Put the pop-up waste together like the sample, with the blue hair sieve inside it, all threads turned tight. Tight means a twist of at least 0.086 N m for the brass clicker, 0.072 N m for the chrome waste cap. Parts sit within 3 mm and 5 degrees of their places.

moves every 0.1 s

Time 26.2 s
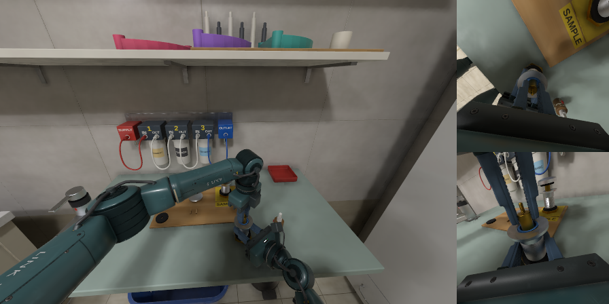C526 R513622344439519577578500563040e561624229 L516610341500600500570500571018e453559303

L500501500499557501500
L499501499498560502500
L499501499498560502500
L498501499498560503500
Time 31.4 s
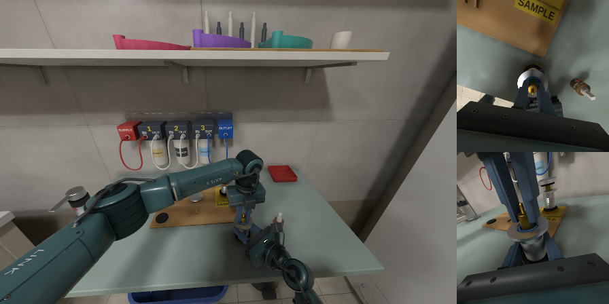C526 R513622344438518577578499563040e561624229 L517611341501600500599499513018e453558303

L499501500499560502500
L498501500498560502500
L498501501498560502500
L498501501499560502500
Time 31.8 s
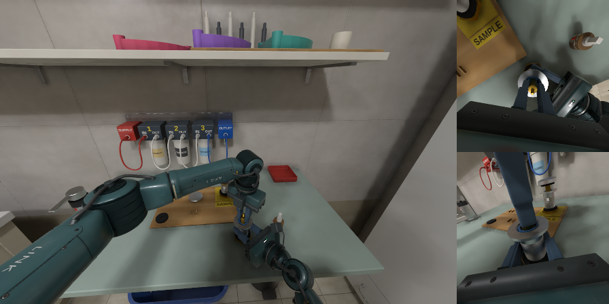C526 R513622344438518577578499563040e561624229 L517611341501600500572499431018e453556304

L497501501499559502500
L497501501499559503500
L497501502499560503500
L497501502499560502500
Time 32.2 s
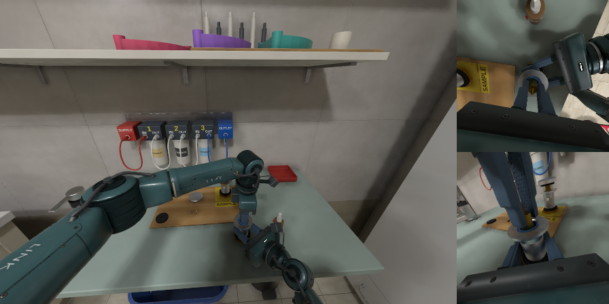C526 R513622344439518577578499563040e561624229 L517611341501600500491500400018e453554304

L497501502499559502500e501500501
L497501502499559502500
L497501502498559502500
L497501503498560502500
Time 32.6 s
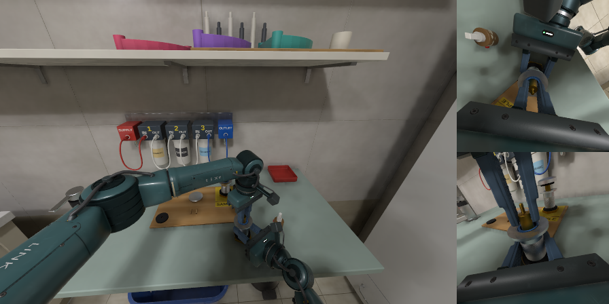C526 R513622344439519577578500562040e560624229 L517611341501600500417501444018e452553304

L498501503499560502500
L498501503499559502500
L498501503499559502500
L498501503499560502500
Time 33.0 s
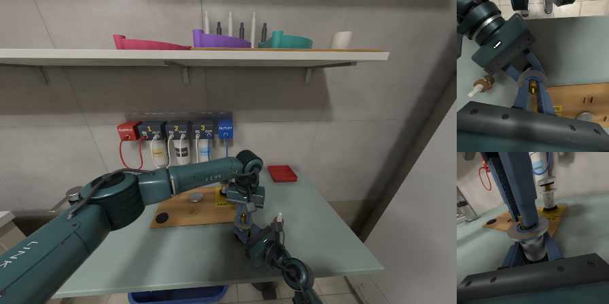C526 R513622344439519577578500562040e560624229 L517611341501600499404501529018e452552304

L498501503500556502500
L499501503500535502500
hold
L499501502501502501500
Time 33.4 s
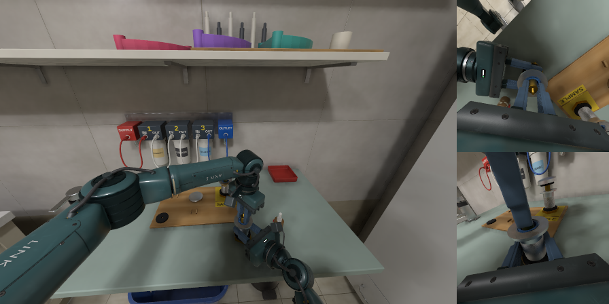C526 R513622344439518577578500562040e560624229 L517611341501600499433501574018e453552304

hold
hold
L499500503501498501510
L499500503501492500509
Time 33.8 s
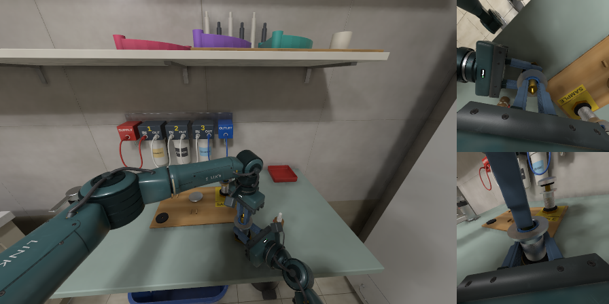C526 R513622344439518577578500562040e561624229 L516611341500600499432501573024e453551304

L500501501502472500500
L500501500502452500500
L501500500502444499500e499505499
L501500500502442498500
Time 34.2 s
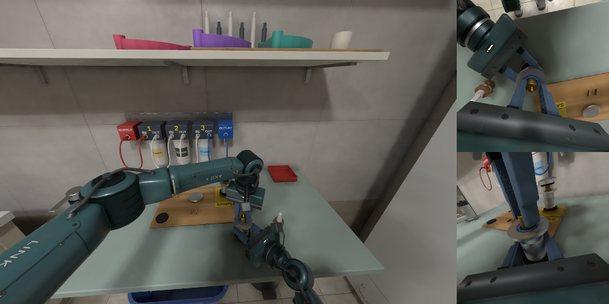C526 R513622344439518577578500563040e561624229 L516611341500600500405500531027e453552304

L500500500502441499500
L500500500501441499500
L500500500501441498500
L500500500502441499500
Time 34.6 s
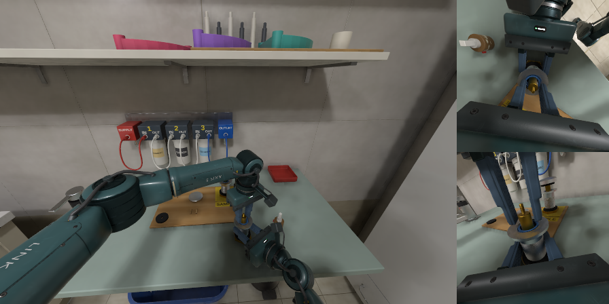C526 R513622344438518577578500563040e561624229 L516611341500600500423500437027e452553304

L500500500502441499500
L501501500502441499500
L500501500502441499500
L500500500502441499500
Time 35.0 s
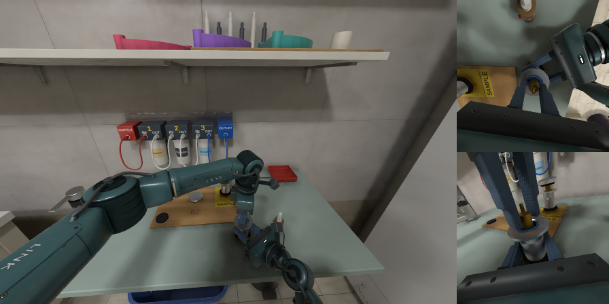C526 R513622344438518577578500563040e561624229 L516611341500600500501500400027e453554304

L500500500502441499500
L500500500502441499500
L501500500502441498500
L500500500502442498500
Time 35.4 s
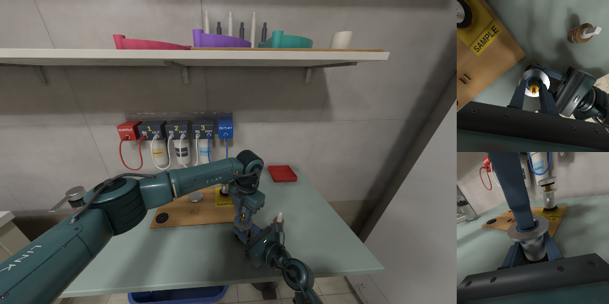C526 R513622344438518577578500563040e561624229 L516611341500600500579500438027e453555304

L500500500501442499500
L500500500501441499500e502508499
L501501500502441499500
L500501500502441499500
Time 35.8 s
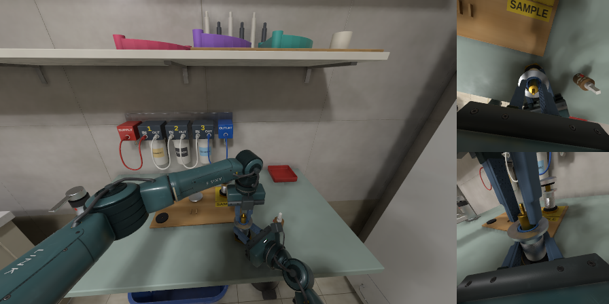C526 R513622344438518577578500563040e561624229 L516611341500600500597500522027e453558303

L500500500502441499500
L500500500501445499485
L501500500500468500500
L500500501500496500500
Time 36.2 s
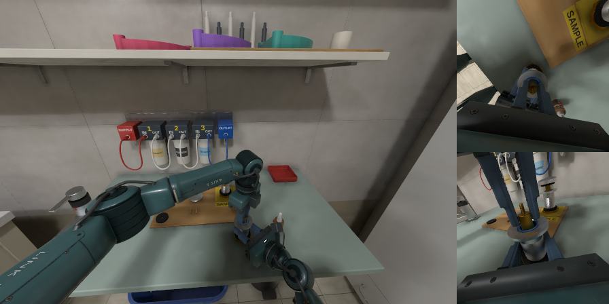C526 R513622344438518577578500563040e561624229 L516611341500600500558500581018e453560303

L500500501500526501500
L500500501499548501500
L500500500498557501500
L499500500498559501500
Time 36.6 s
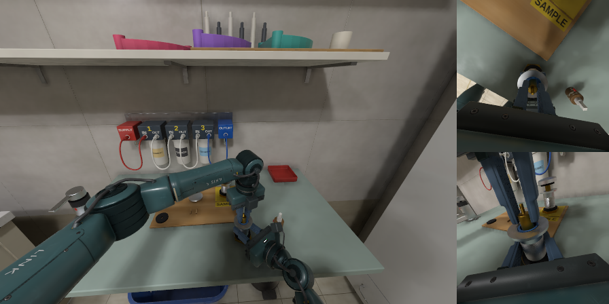C526 R513622344438518577578500563040e561624229 L517611341501600500594499535018e453558303

L499500500498559502500
L499500500498559502500
L498500500498559502500
L498500500499559502500
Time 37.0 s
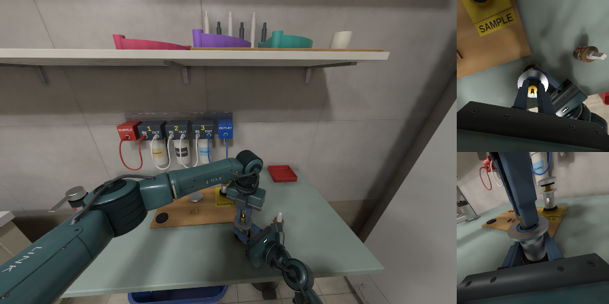C526 R513622344438518577578499563040e561624229 L517611341501600500586499448018e452556303

L498500501499559503500
L497500501499559503500
L497500501499558502500
L497500502499558502500e499500500
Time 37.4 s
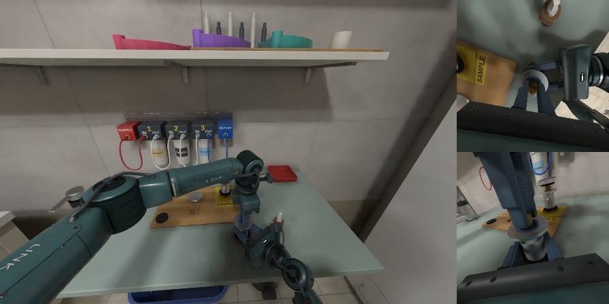C526 R513622344439518577578499563040e560624229 L517611341501600500513500401018e452554304

L497500502499559503500
L497500502499559503500
L497500502499559502500
L497500503498558502500
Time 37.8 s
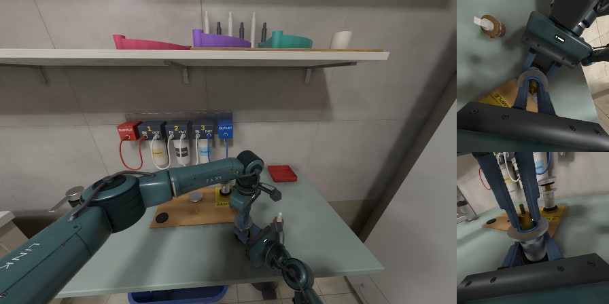C526 R513622344439519577578500563040e560624229 L517611341501600500431501428018e452553304

L497501503498558502500
L498501503499559502500
L498501503499559502500
L498501503499558502500
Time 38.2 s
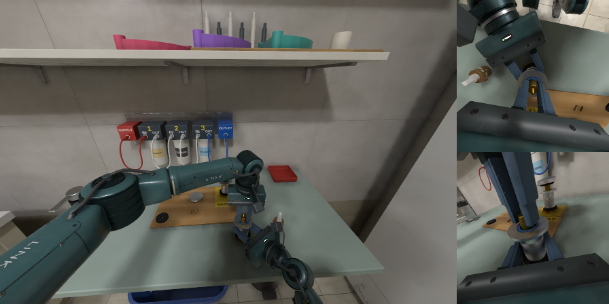C526 R513622344439519577578500562040e560624229 L517611341501600499400501509018e452552304

L498501503499558502500
L498501503499555502500
L499501503500534502500
L499501503501512501500
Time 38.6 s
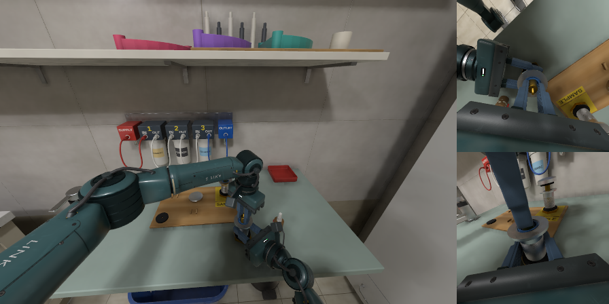C526 R513622344439518577578500562040e560624229 L517611341501600499432501573018e453551304

hold
hold
L499501503501497501510
L499501503501491501509
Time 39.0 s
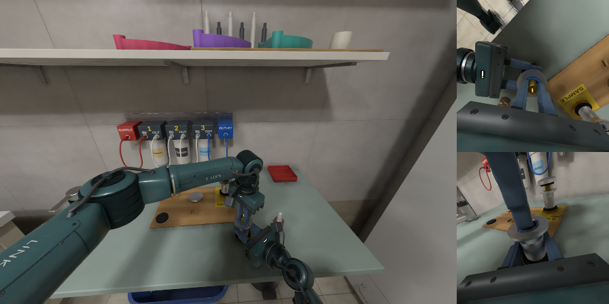C526 R513622344439518577578500562040e561624229 L516611341500600499433501574024e453551304

L500500501501472500500
L501500500502454499500e500504500
L501500500502445499500
L500500500502443499500
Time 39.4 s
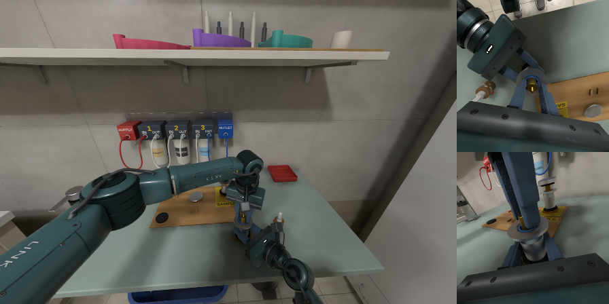C526 R513622344439518577578499563040e561624229 L516611341500600500406500534027e453552304

L500500500502443499500
L500501500502444499500
L500500500502444499500
L500500500502443499500
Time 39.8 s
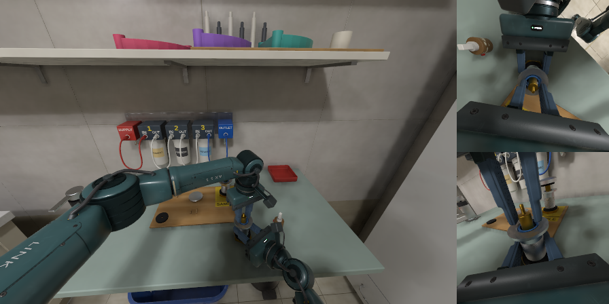C526 R513622344438518577578500563040e561624229 L516611341500600500419500441027e453553304

L500500500502443499500
L500500500502444498500
L501500500502444498500
L500501500501443499500
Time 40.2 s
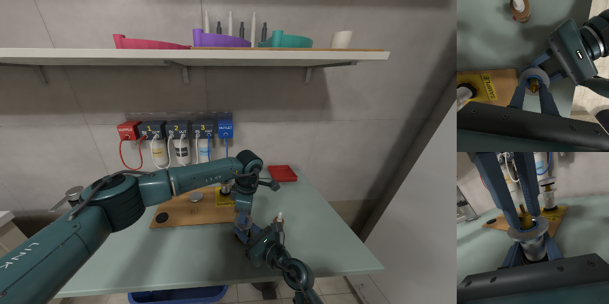C526 R513622344438518577578500563040e561624229 L516611341500600500491500400027e452554304

L500501500501443499500
L500500500502444499500e499506499
L500500500502444499500
L500500500502443499500
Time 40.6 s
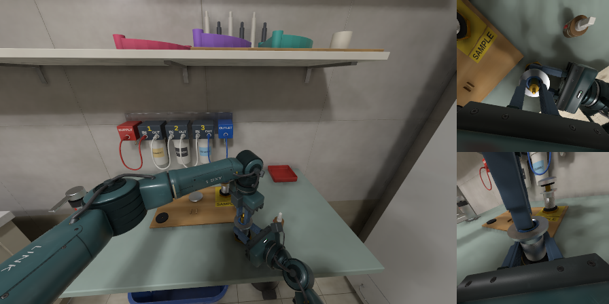C526 R513622344438518577578500563040e561624229 L516611341500600500570500428027e453556304

L501500500502443499500
L501500500502444499500
L500500500501444499500
L500500500501448499473
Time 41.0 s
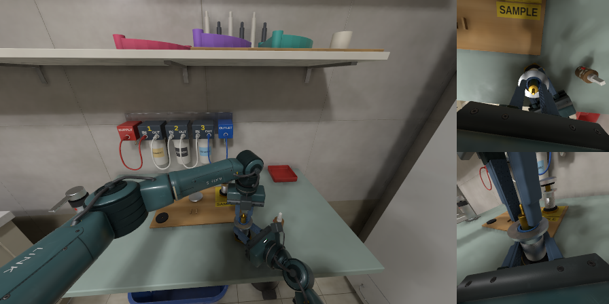C526 R513622344438518577578500563040e561624229 L516611341500600500600500506027e453557303

L500501500501469500500
L500501500500496500500
L499500500499525501500
R501502500 L499500500499546501500
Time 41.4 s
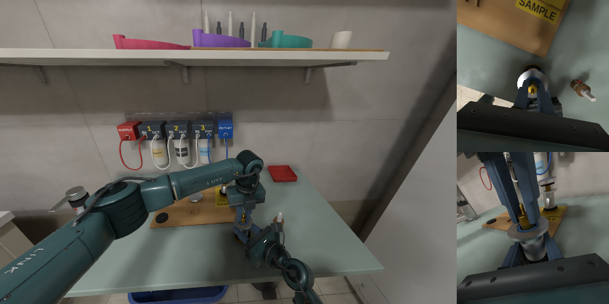C526 R513622344438518577578500563040e561624229 L517611341500600500599500517018e453557303

L499500500498555502500
L498500500498557502500
L498500500498557502500
L498500501499557502500
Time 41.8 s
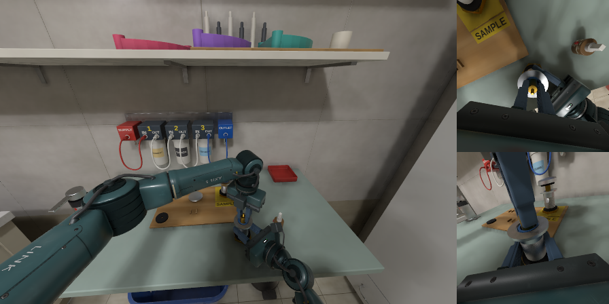C526 R513622344438518577578499563040e561624229 L517611341501600500579499439018e452555304

L497500501499557503500
L497500501499557503500
L497500501499557502500e499500500
L497500502499557502500
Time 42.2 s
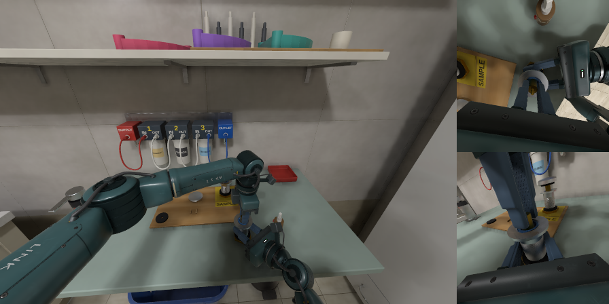C526 R513622344439518577578499563040e560624229 L517611341501600500516500401017e452555304

L497500502499557502500
L497500502499557502500
L497500503499557502500
L497500503499557502500
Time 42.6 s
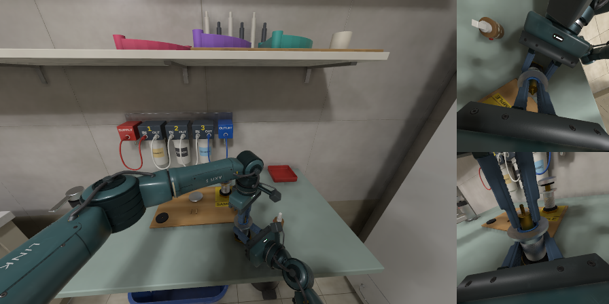C526 R513622344439519577578500562040e560624229 L517611341501600500428500430017e452553304

L497500503499557502500
L497500503499557502500
L497500503499557502500
L498500502499554502500
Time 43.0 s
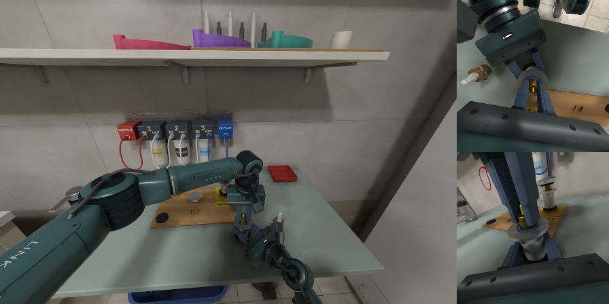C526 R513622344439518577578500562040e560624229 L517611341501600500400501507018e452552304

L498500501499534502500
L498500501500513502500
hold
hold
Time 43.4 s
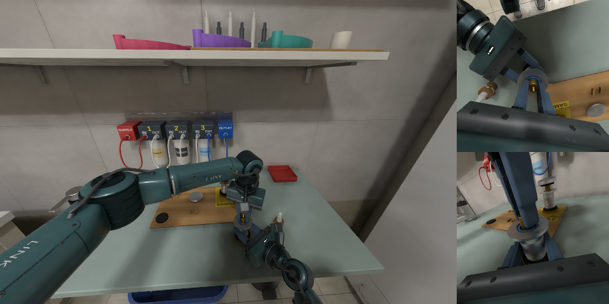C526 R513622344439518577578499562040e560624229 L517611341501600500407501536018e452552304

L498500501500501501515
hold
hold
hold
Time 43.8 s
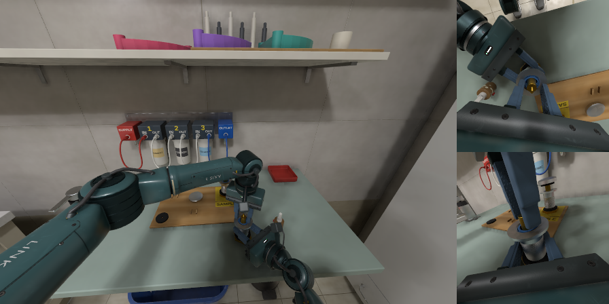C526 R513622344439518577578500562040e561624229 L516611341501600500407501536032e452552304

L500492500
L500476500
L492465501501495500500
L479464503502485500500
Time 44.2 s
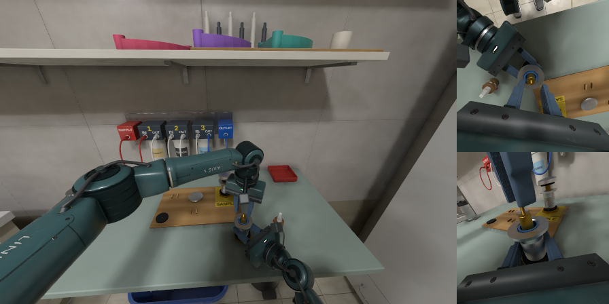C526 R513622344439518577578500563040e561624229 L516604341500600500407500536033e451547304

L468475505504472499506e469490500
L463493506506459498500e462501498
L461506507507451497507
L461511507507449496500
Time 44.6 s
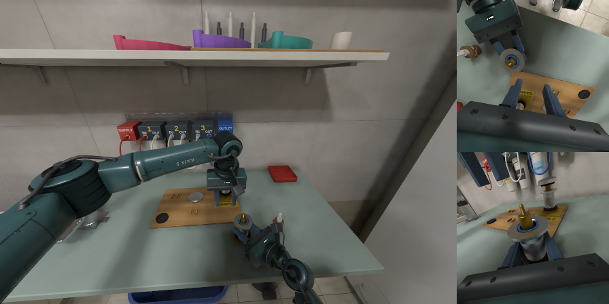C526 R513623344438518577578500563040e561624229 L499597343500600508403502478043e435546303

L461513507507448494504
L461513507508448493500
L461512506508449492504
L462512506508449490500
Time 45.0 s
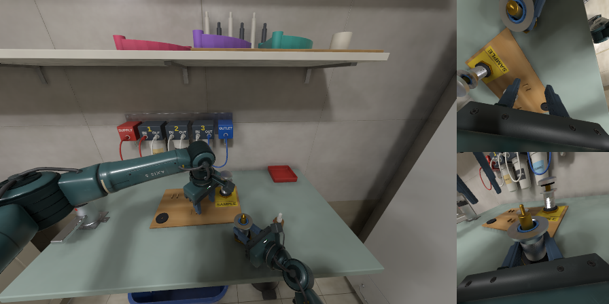C526 R513623344438518577578500563040e561624229 L482603346499599517447514416051e419550299

L462512507508449489504
L461513507507450488500
L461512507508450487504
L461512506508450486500
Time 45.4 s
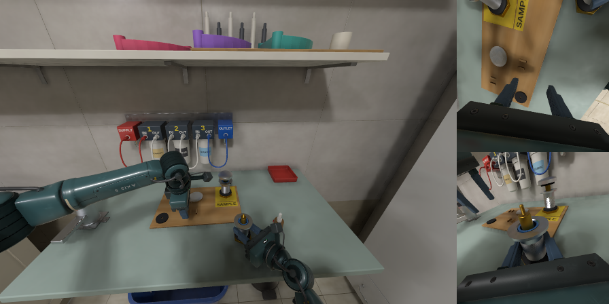C526 R513623344439518577578500563040e561624229 L465608348499596526524526406059e406556291

L462512506508450485504
L462513506508451484500
L462513506508452483504
L461513506508452482500
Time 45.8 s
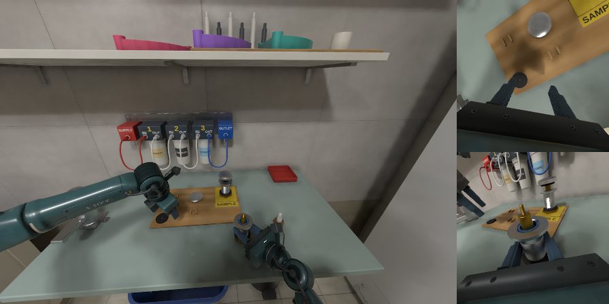C526 R513623344438518577578500563040e561624229 L448613351498594535586520452067e395562281

L467514507507456482500
L479516509506464484500
L489514507505476490500e497508494
L496507503502489496500
